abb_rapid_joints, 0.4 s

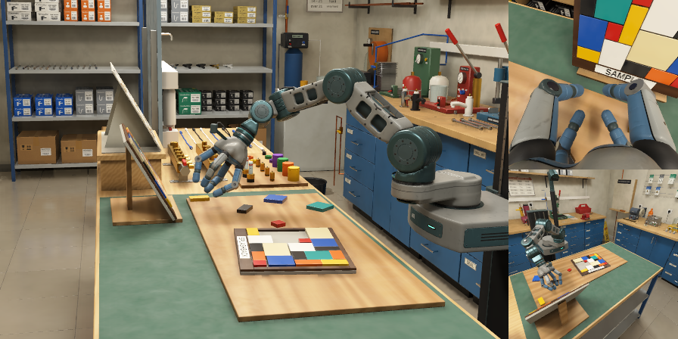R joints -18 69 48 72 -46 32 100, 718 -230 86, 64 18 -75, -28 -85 -45, 51, tips 0 -35 157, 35 0 158, 0 35 157, -35 0 157. Torso joints 576. Base. Camera 1061 1698 563, -24 -95 -22, -97 24 1
MoveAbsJ [-18.0,69.3,47.5,71.8,-46.2,31.7,100.4], vmax, fine, tool0;
g_MoveTo 51.3;
Set_thumb [0.0,-35.3,157.2];
Set_index [35.2,0.0,157.5];
Set_middle [0.0,35.0,157.4];
Set_ring [-35.3,0.0,157.3];
Set_torso [576.4];
Set_base [0.0,0.0,0.0];

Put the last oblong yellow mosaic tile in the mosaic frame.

MoveAbsJ [-9.0,60.3,52.0,63.6,-38.1,31.6,110.1], vmax, fine, tool0;
g_MoveTo 51.7;
Set_thumb [0.0,-35.3,157.0];
Set_index [35.7,0.0,157.6];
Set_middle [0.0,35.4,157.5];
Set_ring [-35.8,0.0,157.4];
